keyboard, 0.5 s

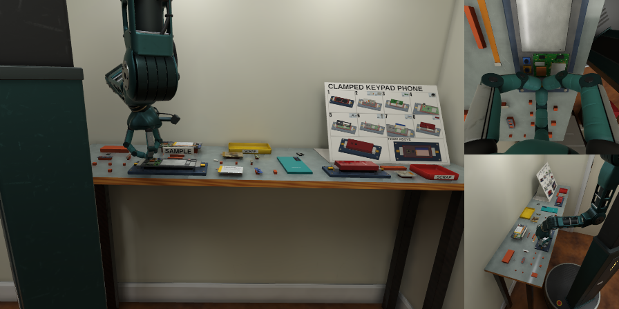R -251 262 849, 1 100 0, -48 0 -88, 5, tips 0 -10 136, 9 5 136, -10 6 136. Base. Camera 296, 1 28 96, 100 -3 0

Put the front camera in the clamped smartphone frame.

> f9 x2 thumb 0 -3 2 index 4 2 2 middle -5 2 3
